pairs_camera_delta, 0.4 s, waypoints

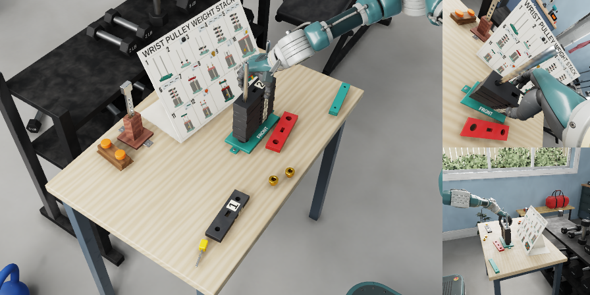R 97 -163 1404, 4 60 80, -82 -43 37, 56, tips 15 11 124, 24 83 125, 6 82 125, -10 40 66, -22 40 59. Base. Camera 1108, 0 -67 -75

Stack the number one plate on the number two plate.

position x=-6 y=-78 z=-99 rotation rx=+0.0 ry=-0.2 rz=-0.1 grip=-1 thumb thumb_x=+0 thumb_y=+0 thumb_z=+0 index index_x=+0 index_y=+0 index_z=+0 middle middle_x=+0 middle_y=+1 middle_z=+0 ring ring_x=+0 ring_y=+0 ring_z=+0 little little_x=+0 little_y=+0 little_z=-1 | base forward=+0 left=+0 turn_left=+0.0
